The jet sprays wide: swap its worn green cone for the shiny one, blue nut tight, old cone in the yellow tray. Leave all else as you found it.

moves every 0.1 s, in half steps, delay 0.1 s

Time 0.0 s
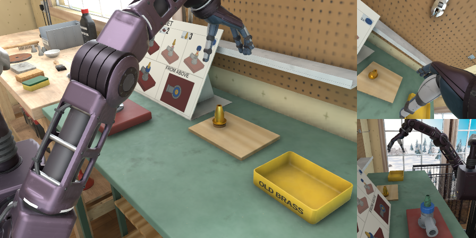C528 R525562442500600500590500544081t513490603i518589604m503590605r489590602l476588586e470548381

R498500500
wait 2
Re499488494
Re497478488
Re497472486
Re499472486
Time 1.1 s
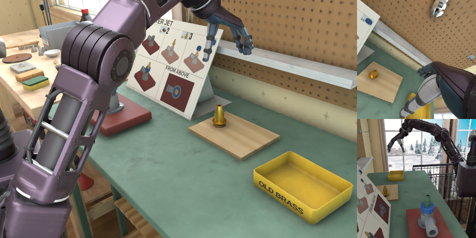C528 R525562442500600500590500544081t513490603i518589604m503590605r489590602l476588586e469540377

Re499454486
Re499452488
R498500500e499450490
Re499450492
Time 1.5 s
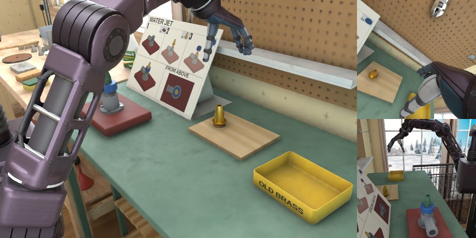C528 R525562442500600500590500544081t513490603i518589604m503590605r489590602l476588586e469531375

Re499450492
Re502452496
Re502454498
Re502454498
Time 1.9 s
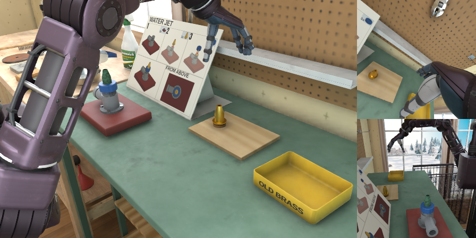C528 R525562442500600500590500544081t513490603i518589604m503590605r489590602l476588586e469521373

Re502454500
Re506456499
Re508458499
Re512460499
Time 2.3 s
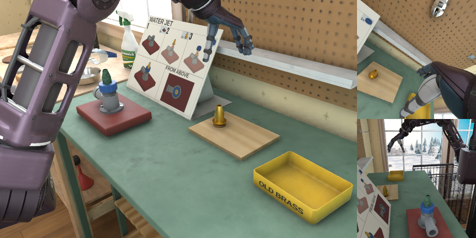C528 R525562442500600500590500544081t513490603i518589604m503590605r489590602l476588586e469513373

Re512460501
Re512460501
Re512460503
Re513462505
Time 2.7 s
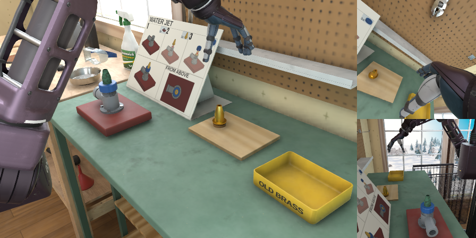C528 R525562442500600500590500544081t513490603i518589604m503590605r489590602l476588586e471505373

Re513462505
Re511462507
Re511466507
Re511472507
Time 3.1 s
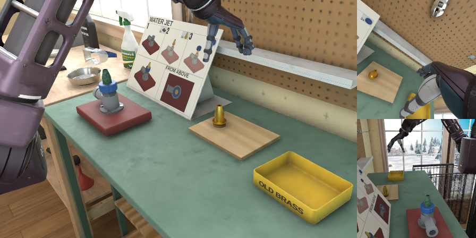C528 R525562442500600500590500544081t513490603i518589604m503590605r489590602l476588586e474497374

Re511478505
Re508480503
Re508484503
R498496500
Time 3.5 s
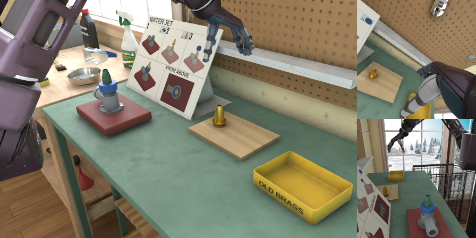C528 R525562442500600500590500544081t513490603i518589604m503590605r489590602l476588586e476493375

Re504490502
hold
hold
hold
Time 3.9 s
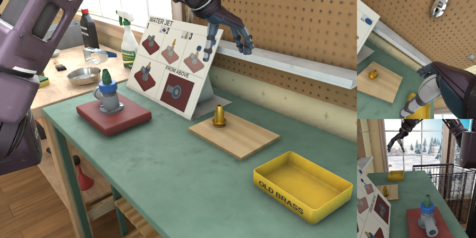C528 R525562442500600500590500544081t513490603i518589604m503590605r489590602l476588586e477490375

hold
hold
B499501504
B498504513
B496509527
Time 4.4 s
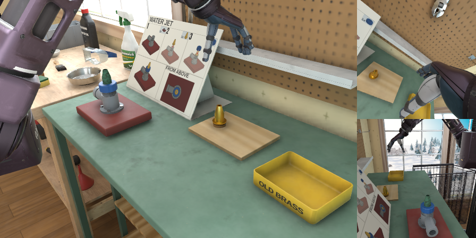C528 R524562443500600500590500544081t513490603i518589604m503590605r489590602l476588586e477491376

B494513540
B491516552
B489519562
B488522569
